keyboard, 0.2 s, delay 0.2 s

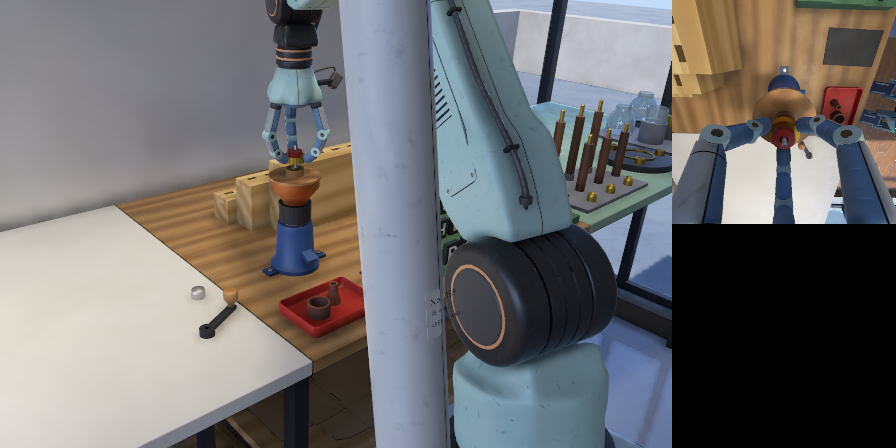R -62 335 1014, 1 100 0, 20 0 -98, 32, tips 0 -24 146, 20 12 146, -21 11 145. Base. Camera 552, 1 42 91, 100 -3 0

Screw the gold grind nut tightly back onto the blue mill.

> f2 x15
